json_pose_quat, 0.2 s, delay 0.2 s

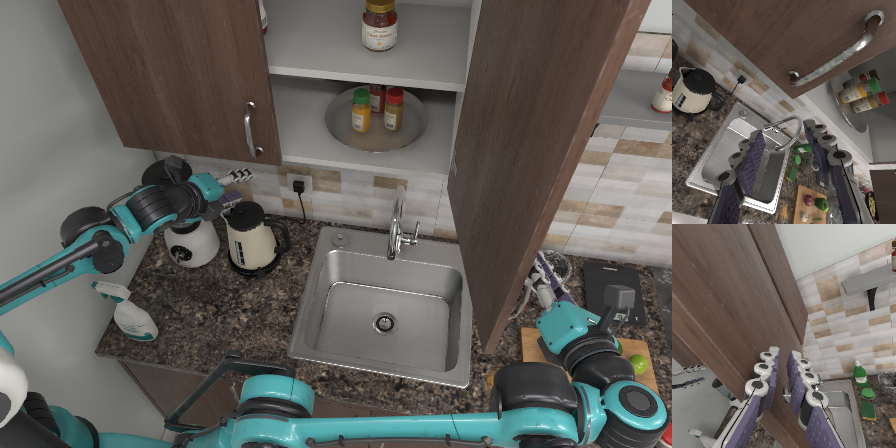R 324 -681 830, 93 32 -20, 14 -80 -59, 13. L 534 -136 668, 79 -26 -56, 37 -54 76, 50. Camera -171 -506 1485, 61 15 -78, 20 -98 -3
{"right": {"position": [0.324, -0.681, 0.830], "rotation": [0.295, -0.765, 0.121, -0.559], "gripper": 0.013}, "left": {"position": [0.534, -0.136, 0.668], "rotation": [0.314, 0.806, 0.362, 0.346], "gripper": 0.050}}

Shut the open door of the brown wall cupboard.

{"right": {"position": [0.312, -0.605, 0.830], "rotation": [0.296, -0.793, 0.097, -0.524]}, "left": {"rotation": [0.313, 0.807, 0.362, 0.346]}}
